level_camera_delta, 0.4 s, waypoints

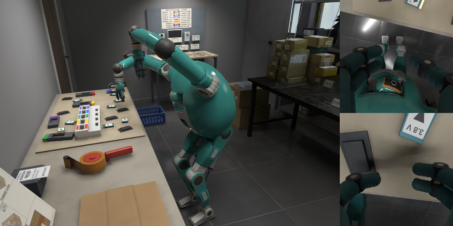R -371 580 1658, -1 100 -1, -47 0 89, 39, tips 0 -29 130, 12 28 131, -12 28 131. L -189 329 1389, 0 100 0, -43 0 90, 38, tips 0 28 145, 12 -27 146, -12 -27 146. Base. Camera 637, -1 38 92, 100 3 0

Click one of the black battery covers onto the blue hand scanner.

R521514438500496500500t500500500i500499500m500499500 L500500500500500500501t500500500i500500500m500500500
